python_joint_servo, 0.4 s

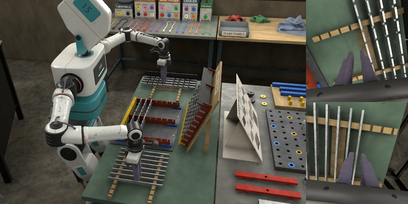R joints 85 79 -91 99 -92 84 25, 416 -455 58, 0 0 -100, -8 -100 0, 18. L joints 89 70 -89 101 90 -90 18, 442 387 91, 0 0 -100, 23 97 0, 18. Torso joints 369. Base. Camera 643 -1403 1082, -13 83 -54, 99 14 -2
right.servo_j([1.485, 1.376, -1.588, 1.733, -1.603, 1.473, 0.442])
right.gripper.move(0.018)
left.servo_j([1.545, 1.218, -1.549, 1.759, 1.566, -1.571, 0.307])
left.gripper.move(0.018)
torso.move(0.369)
base.move(0.000, 0.000, 0.000)

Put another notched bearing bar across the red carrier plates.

left.servo_j([1.505, 1.243, -1.558, 1.683, 1.545, -1.522, 0.356])
